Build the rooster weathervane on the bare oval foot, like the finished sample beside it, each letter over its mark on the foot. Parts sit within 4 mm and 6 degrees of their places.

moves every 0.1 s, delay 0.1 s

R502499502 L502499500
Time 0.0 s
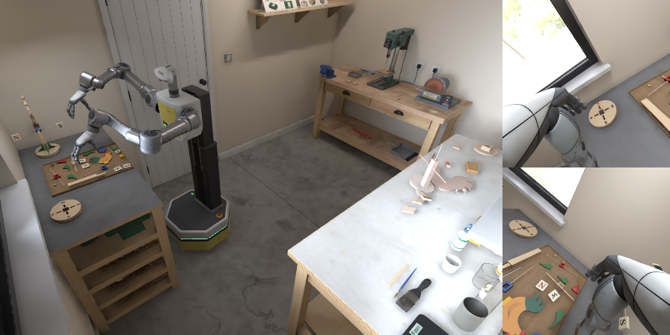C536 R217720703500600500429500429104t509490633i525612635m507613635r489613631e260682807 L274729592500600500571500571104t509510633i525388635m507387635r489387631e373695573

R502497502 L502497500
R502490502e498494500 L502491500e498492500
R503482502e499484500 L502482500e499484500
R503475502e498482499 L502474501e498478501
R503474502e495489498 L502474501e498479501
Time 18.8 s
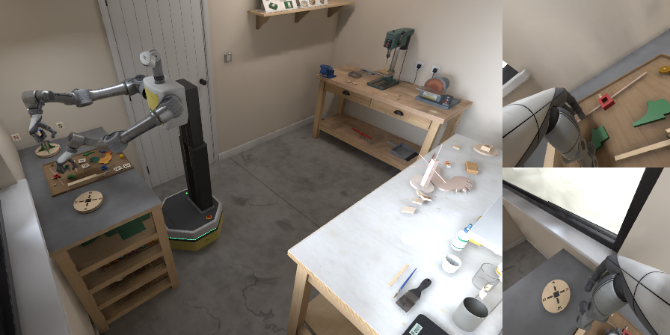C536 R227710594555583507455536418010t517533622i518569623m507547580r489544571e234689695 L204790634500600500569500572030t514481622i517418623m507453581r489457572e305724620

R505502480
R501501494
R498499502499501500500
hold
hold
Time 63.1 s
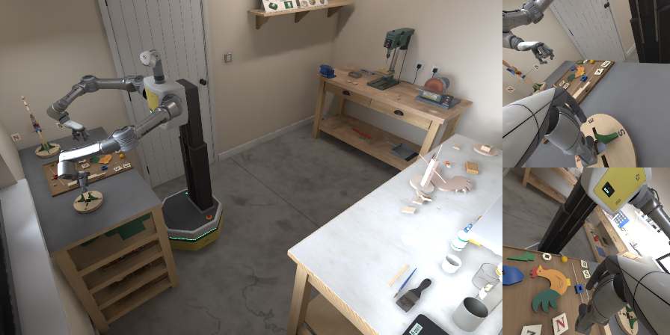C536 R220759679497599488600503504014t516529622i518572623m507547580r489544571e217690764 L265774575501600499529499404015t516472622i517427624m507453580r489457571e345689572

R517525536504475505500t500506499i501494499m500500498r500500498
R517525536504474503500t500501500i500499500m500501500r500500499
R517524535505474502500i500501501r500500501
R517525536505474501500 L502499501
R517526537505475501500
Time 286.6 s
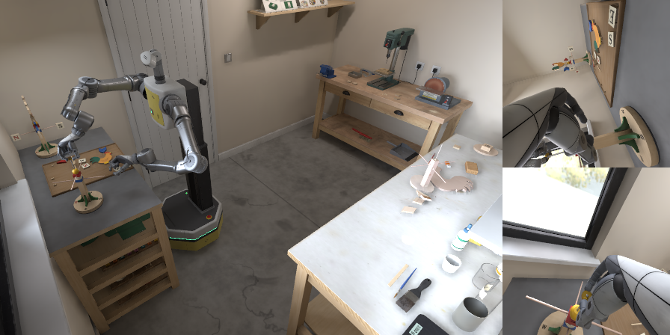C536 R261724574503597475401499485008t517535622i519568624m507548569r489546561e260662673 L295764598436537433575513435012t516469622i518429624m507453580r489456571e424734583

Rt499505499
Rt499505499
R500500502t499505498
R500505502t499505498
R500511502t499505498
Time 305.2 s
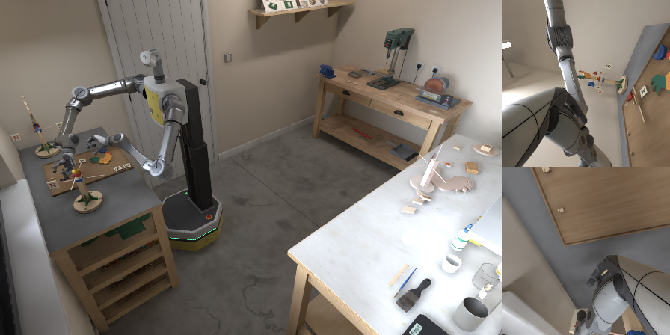C536 R220764592480512403528596506029t514519625i517581626m507547580r489544571e224691713 L254745634426563477562553443012t516470622i518429624m507453580r489456571e377747584

R495508538507516479500t500501500i500499499m499500500r499500500 L505489507506503500500
R495507535507517479500t500504499i501496498m500500498r500500498
R495507533507518479500t500498499i500502500m500500501r501500501 L500500501500500500500
R495506531507518479500
R494506531507519480500r500500502 L501499501
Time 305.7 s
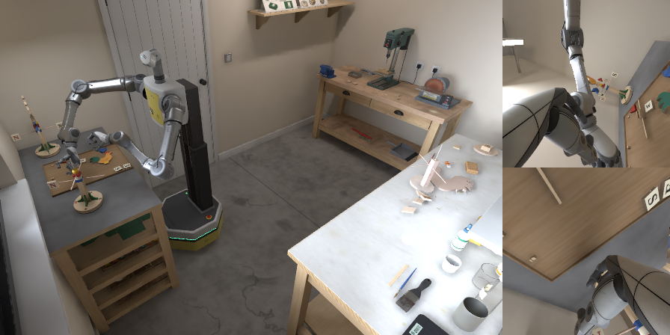C536 R216769611460535416564577502029t514519624i517582625m507547580r489543571e220684723 L255743636425564483561556444012t516470622i518429624m507453580r489456571e377746583

R494506530507519480500
R495506528507519480500
R494506528507520480500
R494506528507520481500
R494506527507520481500
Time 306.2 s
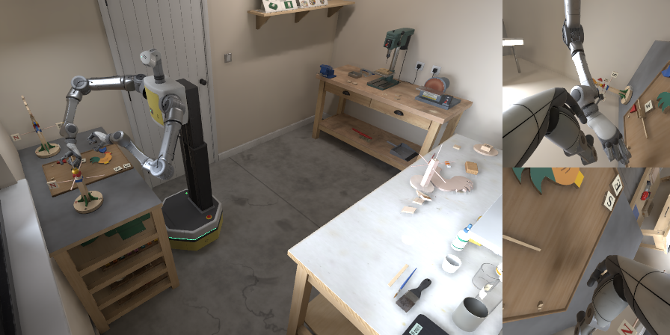C536 R212774627451561438584551483032t514518624i517583625m507547580r489543571e218681731 L255743636425564483561556444012t516470622i518429624m507453580r489456571e377746583

R494506527507520481500
R492506527507521481500
R492506528507521482500
R492506528507521482500
R493506527506521482500
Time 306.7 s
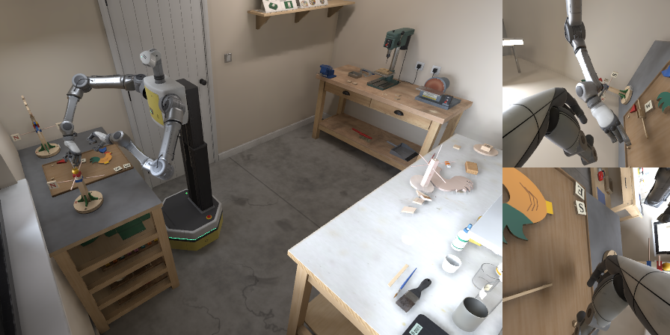C536 R208779642457584466585525454032t514518624i517584625m507547580r489543571e217680739 L255743636425564483561556444012t516470622i518429624m507453580r489456571e377746583

R492507529506521482500
R491508530507521483500
R490508531507521483500
R490509532506520483500
R490510535506520484500
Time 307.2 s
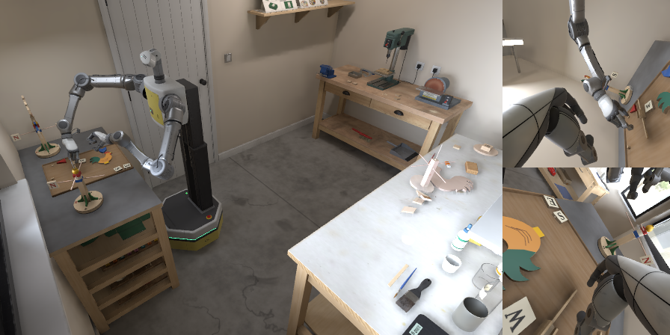C536 R203784661481598491565505424032t514517624i517584625m507547580r489543571e216682748 L255743636425564483561556444012t516470622i518429624m507453580r489456571e377746583

R489510537506519485500
R490510536505517486500
R491509532504514489500
R494507524502509493500
R498503512501504497500
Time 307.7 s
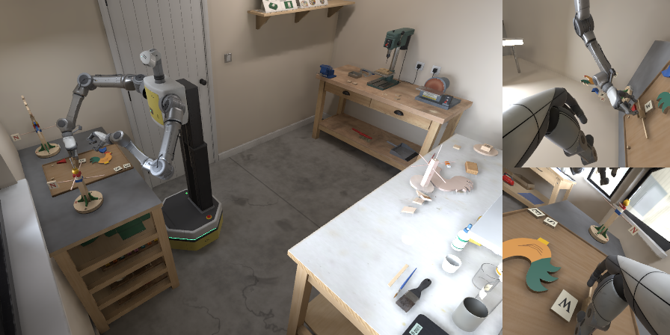C536 R199789677500600500544500410032t514517624i517583625m507547580r489543571e216685758 L255743636425564483561556444012t516470622i518429624m507453580r489456571e377746583

R501500503
hold
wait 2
R501499500
R501499499
hold
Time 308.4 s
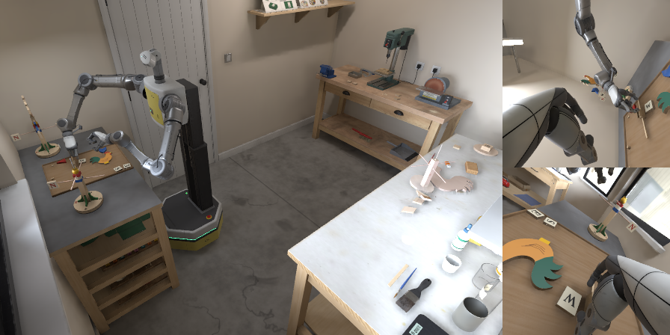C536 R199789677500600500544500410032t514517624i517584625m507547580r489543571e216685758 L255743636425564483561556444012t516470622i518429624m507453580r489456571e377746583

R501499499
hold
hold
R501508500
R501517500
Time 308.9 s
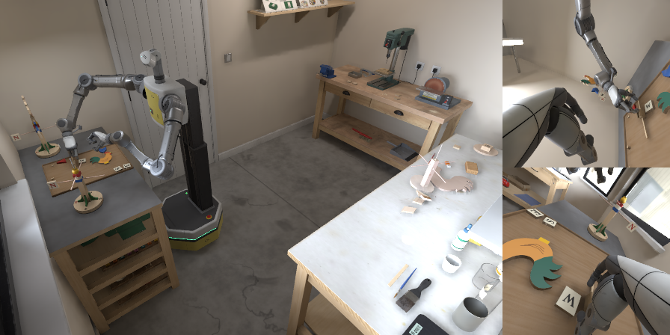C536 R199790677500600500544500410032t514517624i517584625m507547580r489543571e216686758 L255743636425564483561556444012t516470622i518429624m507453580r489456571e377746583

R501520500
R501516501
R502512501
R502508500
R501506500
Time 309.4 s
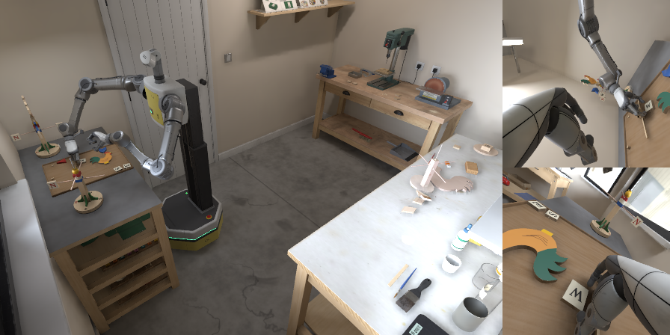C536 R199799677500600500544500410032t514517624i517584625m507547580r489543571e216693756 L255743636425564483561556444012t516470622i518429624m507453580r489456571e377746583

R501504500
hold
R501499500
Rt501501498i500499498
Rt500502500i500498500
Rt500506499i500494499m500500498r500500498
Rt500500501i500499500m500499500r501500500
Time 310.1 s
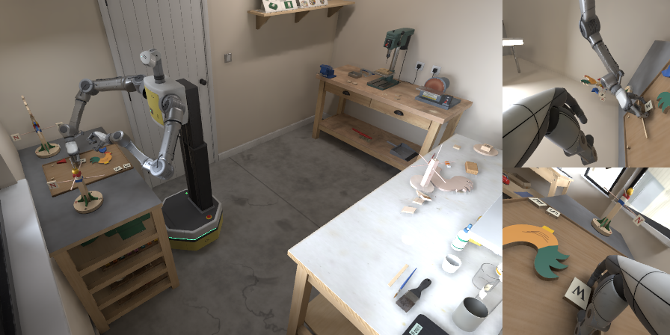C536 R199800677500600500544500410030t514519623i517582624m507547580r489543571e216694756 L255743636425564483561556444012t516470622i518429624m507453580r489456571e377746583

Rt500505498i500495498m500500499r500500499
Rt500499499i500502499m500500501r500500501
Ri500502500
R501500500t500498500i500503500
Ri500501500
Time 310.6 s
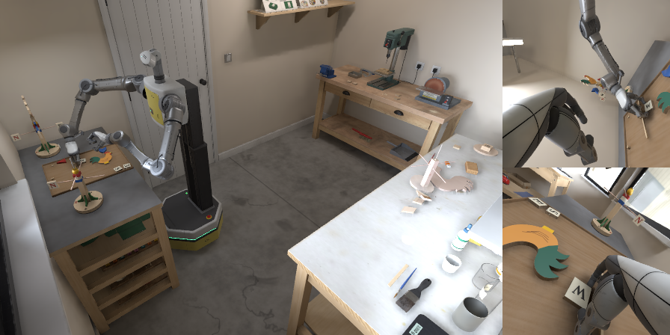C536 R199800677500600500544500410028t515520622i517581623m507547580r489543571e216694756 L255743636425564483561556444012t516470622i518429624m507453580r489456571e377746583

hold
Rt500502500i500498500
Rt501505500i500495500
hold
Rt500499500i500500501
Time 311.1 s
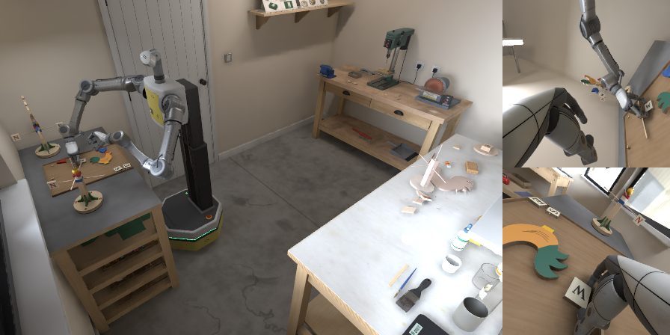C536 R199801677500600500544500410025t515522622i517579624m507547580r489543571e216695756 L255743636425564483561556444012t516470622i518429624m507453580r489456571e377746583

Rt500503499i501496499m500500499r500500499
Rt500508498i501491497m500500496r500500497
Rt501512498i502488496
R502496501t500511498m500500497r500500497
R502493501t501512498i502489497m500500497r500500497
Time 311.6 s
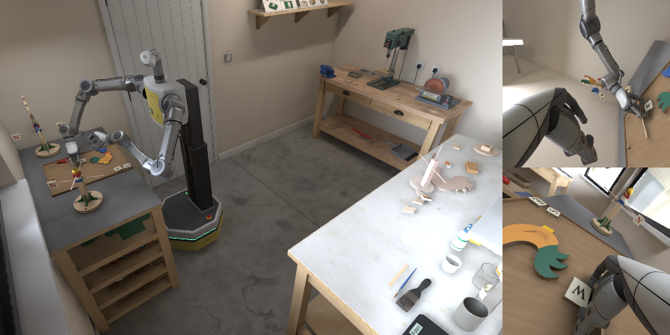C536 R199800677500600500544500410023t515523622i517578623m507547576r489543568e216694756 L255743636425564483561556444012t516470622i518429624m507453580r489456571e377746583

R501487500t501512498m500500497r500500497
R501481500t501512498m500500497r500500497
R502476500t500512498i501488497m500500497r500501497
R502475500t500512498m500500497r500501497
R501483500t501511498m500500497r500501497
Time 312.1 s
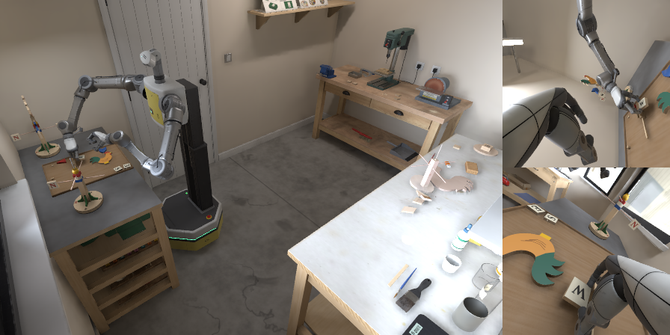C536 R199791677500600500544500410023t515523622i517578623m507547571r489544563e216687758 L255743636425564483561556444012t516470622i518429624m507453580r489456571e377746583

Rt501512498m500500497r500501498
R501499500t501512497m500501498
Rt501512497m500501498r500502499
R503498499500501500500t501512497
R509492494500504498500t501511498
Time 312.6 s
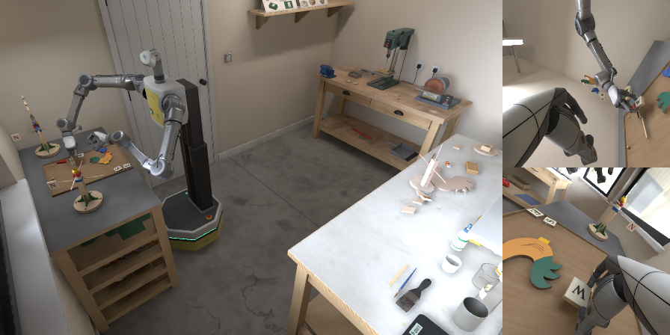C536 R199790677500600500544500410024t515523622i517578623m507548568r489547561e216686758 L255743636425564483561556444012t516470622i518429624m507453580r489456571e377746583

R516486487500509495500t501511498
R522482481500514492500t501511498
R525480479500518490500t501511498
R524480479499521488500t501511498
R523481481499522487500t501512498
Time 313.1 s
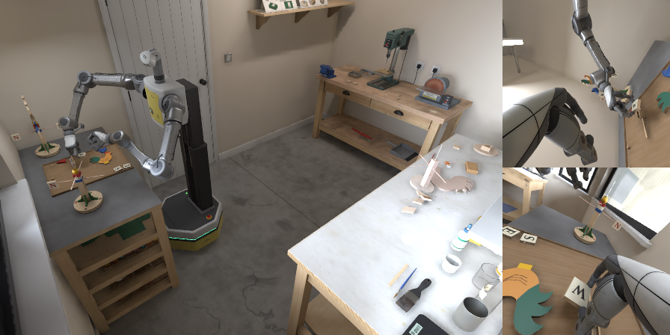C536 R211780666518598497514495401024t515523622i517578623m507548568r489547560e216680758 L255743636425564483561556444012t516470622i518429624m507453580r489456571e377746583

R522482482499522485500t501512498
R521483483498521485500t501512497
R521484484498521484500t501512497
R520484485498521484500t501511497
R520484484497521484500t501511498
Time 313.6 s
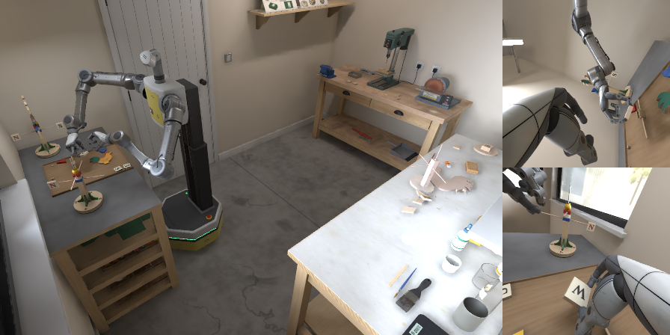C536 R221772658539591485477494403024t515523622i517578623m507548568r489547560e216680761 L255743636425564483561556444012t516470622i518429624m507453580r489456571e377746583

R520485484497521483500t501511498
R521485485497520482500t501511498
R522485484496520482500t501511498
R523484483496519482500t501511498
R524484483496518482500t501511498
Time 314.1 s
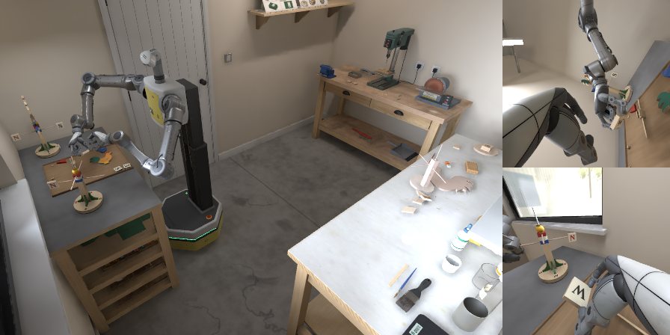C536 R233764648557574463443503418024t515523622i517578623m507548568r489547560e217690768 L255743636425564483561556444012t516470622i518429624m507453580r489456571e377746583

R525483481496517483500t501511498
R526482481495515484500t501511498
R524482482496512487500t501511498
R521485484497509490500t501511498
R514491490498505494500t501511498
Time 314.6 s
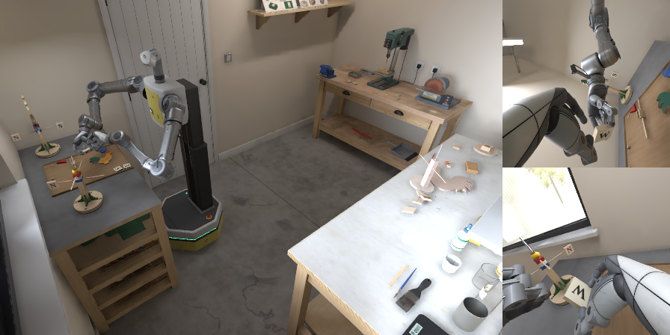C536 R245754637562554443426516434024t515523622i517578623m507548568r489547560e219707768 L255743636425564483561556444012t516470622i518429624m507453580r489456571e377746583

R506497497t501511498
Rt501512498
Rt501512498
Rt501511497i502488496
Rt501511497
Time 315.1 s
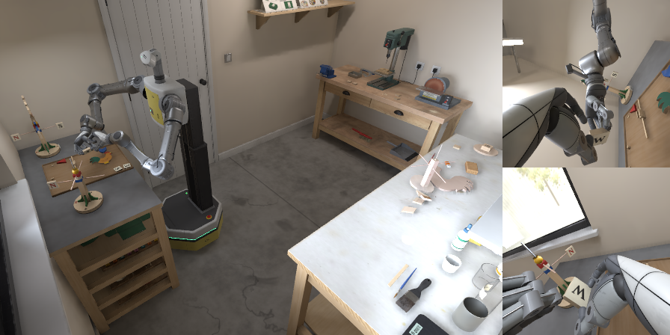C536 R246754637562553443426516435024t515523622i517578623m507548568r489547560e220709768 L255743636425564483561556444012t516470622i518429624m507453580r489456571e377746583

Rt501511497 L498502500
Rt501511498 L493506498499499499500
Rt501511498 L489509498
Rt501511498 L489509497
Rt501512498 L491508498
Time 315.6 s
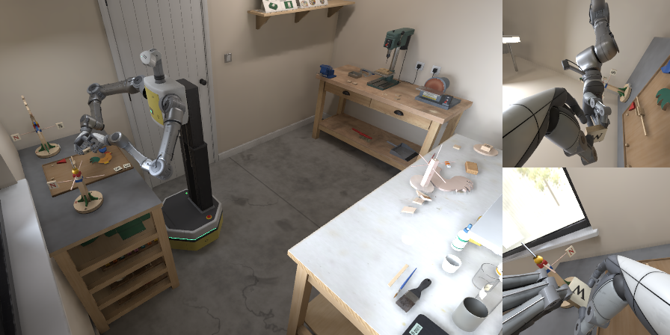C536 R246754637562553443426516435024t515523622i517578623m507548568r489547560e220709768 L251746635426565481562555444012t516470622i518429624m507453580r489456571e374747584

Rt501512498 L494506498
Rt501512498 L496505499
Rt501512498 L497503499
Rt501512498 L498502500
Rt501512498
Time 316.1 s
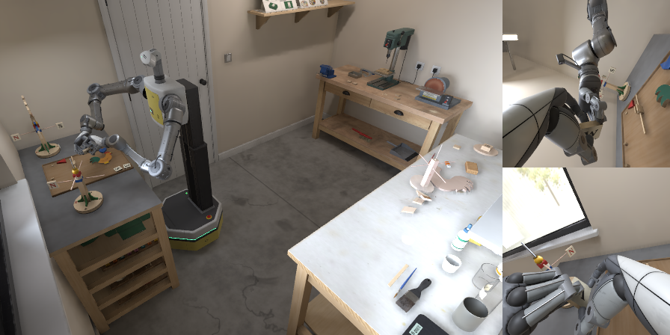C536 R246754637562553443426516435024t515523622i517578623m507548568r489547560e220709768 L248749634426565481562555444012t516470622i518429624m507453580r489456571e373748585

Rt501512498
Rt501512497 L501499500t500498500i500502500
Rt501512497 Lt501495500i501505500
Rt501512497 Lt501495500
Rt501512498 Lt501495500i501505500
Rt501511498 Lt501495500i500505500
Rt501511498 Lt501495500i500505500
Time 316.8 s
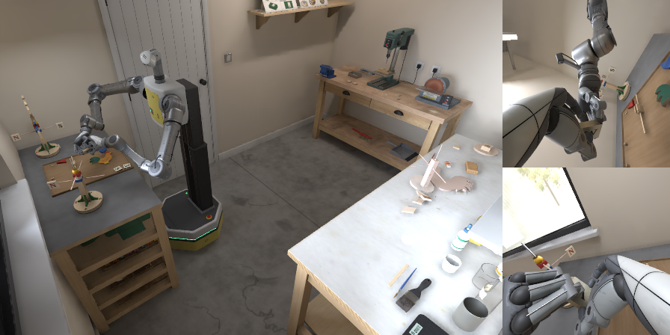C536 R246754637562553443426516435024t515523622i517578623m507548568r489547560e220709768 L248749634426565481562555444002t517463622i519436624m507453580r489456571e373748585

Rt501512498 Lt501495500i500505500
Rt501512498 Lt500496499i501504498
Rt501512498 Lt501492496i502508495m500500497r500500497
Rt501512498 Lt501488495i502512493
Rt501512497 Lt501489495i502511494m500500496r500500497
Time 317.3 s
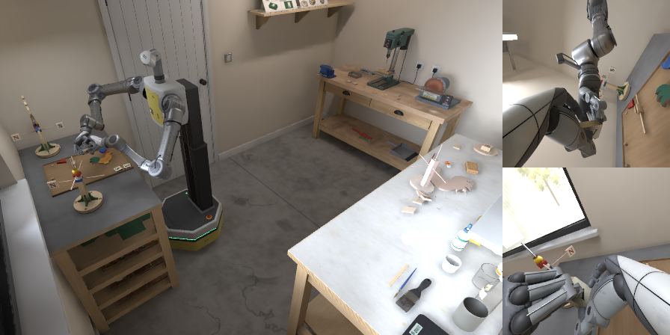C536 R246754637562553443426516435024t515523622i517578623m507548568r489547560e220709768 L248749634426565481562555444000t518461622i519438624m507453578r489456569e373748585

Rt501512497 Lt501488496i502511495m500500497r500500497
Rt501512498 Lt501488496m500500497r500500497
Rt501512498 Lt501488496m500500497r500500497
Rt501512498 Lt501489496m500500497r500499497
Rt500509498i501491497 Lt501489496m500500497r500499497
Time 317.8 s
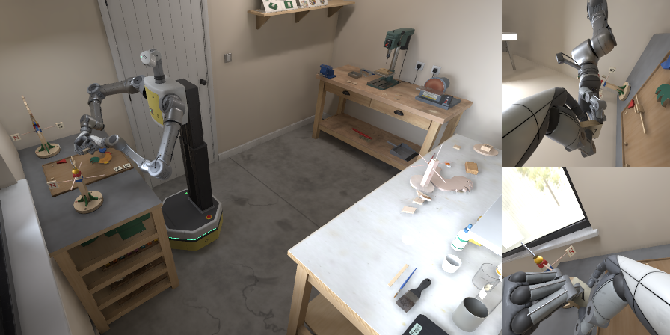C536 R246754637562553443426516435024t515523622i517578623m507548568r489547560e220709768 L248749634426565481562555444000t518460622i519438624m507452573r489456564e373748585

Rt500503499i500497499 Lt501489496m500500497r500499497
Rt500499500i500501500 Lt501489496m500500497
Lt501489496m500499497r500499498
Ri500501500 Lt501489496
Rt500499500 Lt501489496r500498499
Rt500497500i500503500 Lt501489496
